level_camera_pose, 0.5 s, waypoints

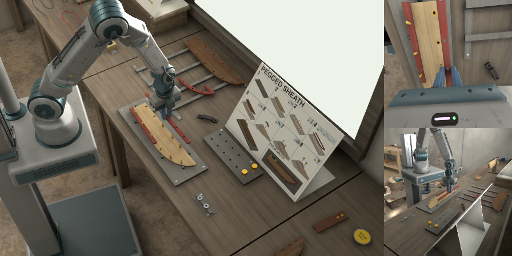R -109 1319 1228, 0 100 1, 83 -1 55, 15. Base. Camera 2190, -1 75 66, 100 1 0
R473830557500600501583499555015 B500500500

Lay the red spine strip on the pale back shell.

R472832555500600500583500555000
